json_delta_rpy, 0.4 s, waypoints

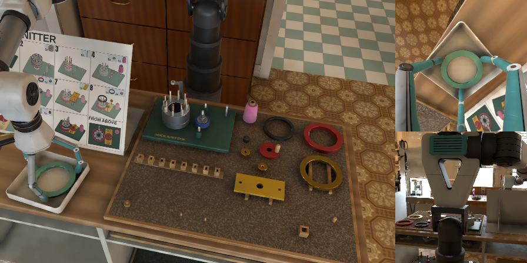R 725 -242 815, -1 0 -100, -98 -19 1, 109, tips 0 -58 199, 53 31 199, -54 32 199. Base. Camera 1179 220 1583, -68 -13 -72, -24 97 4

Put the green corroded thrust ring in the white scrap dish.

{"arm": {"position": {"x": 0.5, "y": -0.2, "z": 21.4}, "rotation": {"roll": 0.0, "pitch": -0.1, "yaw": 0.0}, "grip": 0.68, "thumb": {"thumb_x": 0.0, "thumb_y": -7.4, "thumb_z": 0.0}, "index": {"index_x": 4.1, "index_y": 2.2, "index_z": 0.0}, "middle": {"middle_x": -3.2, "middle_y": 1.8, "middle_z": 0.0}}, "base": {"forward": -0.1, "left": -0.2, "turn_left": 0.0}}
